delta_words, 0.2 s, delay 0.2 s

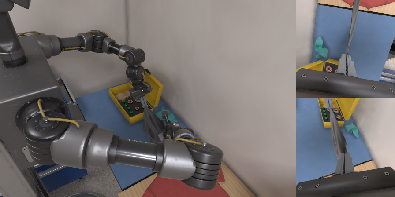R 115 808 703, -1 71 71, 86 -35 37, 2. L 2 809 896, 23 97 -8, -85 16 -49, 2. Base. Camera 1072, 2 65 76, 100 -3 0

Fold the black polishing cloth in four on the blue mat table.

R right 0 tipaway 0 close 2 L right 0 tipaway 0 close 2 B500500500
